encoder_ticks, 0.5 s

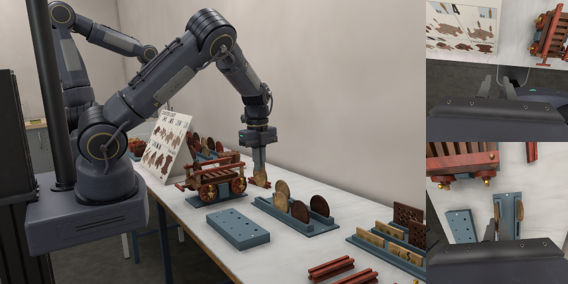R joints 9 47 25 89 -46 60 -52, 520 -152 136, 0 0 -100, 100 -1 0, 7. L joints 64 -10 59 119 -12 65 0, 319 264 292, 0 0 -100, -1 -100 0, 26. Torso joints 563. Base. Camera -44 -1048 440, 41 89 -20, 90 -43 -8
2149,2585,2336,3063,1527,2729,1461,7,2771,1929,2719,3399,1909,2791,2045,26,563,0,0,2048

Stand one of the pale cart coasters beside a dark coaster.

2026,2506,2394,3129,1581,2803,1604,0,2771,1928,2718,3397,1910,2793,2043,26,562,0,0,2048
